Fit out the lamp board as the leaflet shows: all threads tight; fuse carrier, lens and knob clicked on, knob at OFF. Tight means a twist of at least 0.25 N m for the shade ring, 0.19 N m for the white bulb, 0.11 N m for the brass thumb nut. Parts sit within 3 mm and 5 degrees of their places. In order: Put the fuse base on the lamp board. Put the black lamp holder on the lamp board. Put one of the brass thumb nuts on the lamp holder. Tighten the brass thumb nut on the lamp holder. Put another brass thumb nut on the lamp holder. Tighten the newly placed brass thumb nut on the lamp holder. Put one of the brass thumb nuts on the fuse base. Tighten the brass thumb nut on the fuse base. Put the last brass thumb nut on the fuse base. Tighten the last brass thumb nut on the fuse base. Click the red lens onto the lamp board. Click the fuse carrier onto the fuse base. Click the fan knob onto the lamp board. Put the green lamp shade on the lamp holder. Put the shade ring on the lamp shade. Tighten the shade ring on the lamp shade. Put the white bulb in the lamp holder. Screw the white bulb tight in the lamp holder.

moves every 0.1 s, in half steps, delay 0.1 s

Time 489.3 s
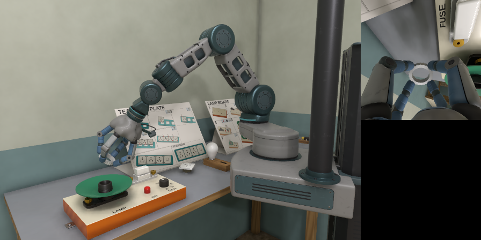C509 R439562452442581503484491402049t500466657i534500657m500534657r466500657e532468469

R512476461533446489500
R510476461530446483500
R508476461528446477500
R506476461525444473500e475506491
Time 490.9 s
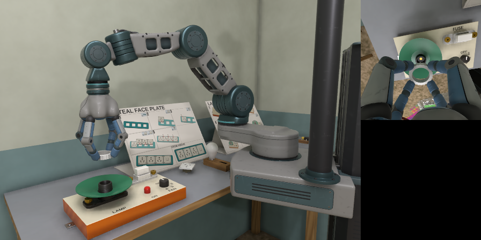C509 R445548418501600500597499476049t500466657i534500657m500534657r466500657e507472453

hold
R500524500500484500500
R500550500500466500500
R498564498500458500500
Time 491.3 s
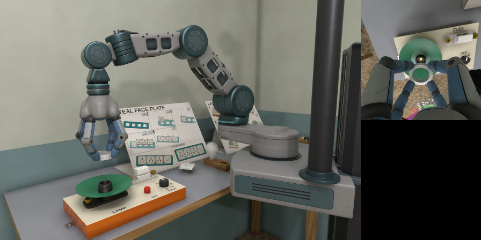C509 R445549418500600500597500477049t500466657i534500657m500534657r466500657e507472453

R500566498500456500500
R502558500500466502500
R500546500498480502500
R500534502498490500500
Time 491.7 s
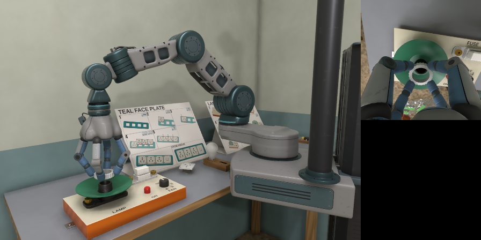C509 R445563418501600500600499508049t500466657i534500657m500534657r466500657e505476451

R500528500e496516500
R500522500
R500514500
R500508500
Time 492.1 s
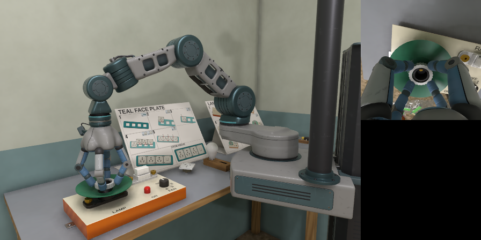C509 R445570418501600500599500514049t500466657i534500657m500534657r466500657e504479451

hold
hold
R500500500500534502500
R500500500500570502500
